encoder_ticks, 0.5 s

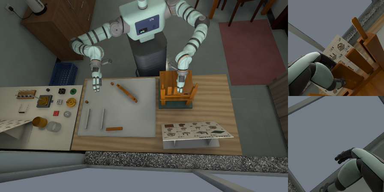R joints 29 93 0 118 59 -74 75, 521 -440 1274, 61 -28 -74, 74 -12 66, 72, tips 13 -3 104, 18 82 106, 4 81 105. L joints 101 36 -81 68 98 -67 56, 636 19 1115, 3 -1 -100, -93 37 -3, 23, tips 13 -22 105, 17 -57 105, 4 -57 105. Torso joints 292. Base. Camera 979 -224 2007, -39 1 -92, 32 94 -12
2380,3103,2051,3388,2723,1205,2899,72,13,-3,104,18,82,106,4,81,105,3196,2456,1132,2827,3160,1285,2689,23,13,-22,105,17,-57,105,4,-57,105,292,0,0,2048

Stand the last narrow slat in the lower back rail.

2381,3103,2051,3388,2722,1205,2899,72,13,-4,104,18,81,106,4,81,105,3252,2462,1143,2795,3237,1232,2666,23,13,-22,105,17,-57,105,4,-57,105,292,0,0,2048
